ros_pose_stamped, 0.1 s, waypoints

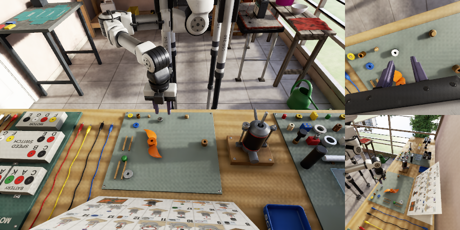R 592 -129 75, 0 -1 -100, 4 100 -1, 37. Base. Camera 1071 -28 582, -67 -9 -74, -7 100 -6
pose: {position: {x: 0.5916, y: -0.1287, z: 0.0751}, orientation: {x: 0.018, y: 1.000, z: -0.003, w: 0.002}}
gripper: {position: 0.0375}
base: {forward: 0.0000, left: 0.0000, turn_left: 0.000}

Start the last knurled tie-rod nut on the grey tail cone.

pose: {position: {x: 0.5832, y: -0.1489, z: 0.0559}, orientation: {x: -0.001, y: 1.000, z: -0.003, w: 0.002}}
base: {forward: 0.0000, left: 0.0001, turn_left: 0.000}
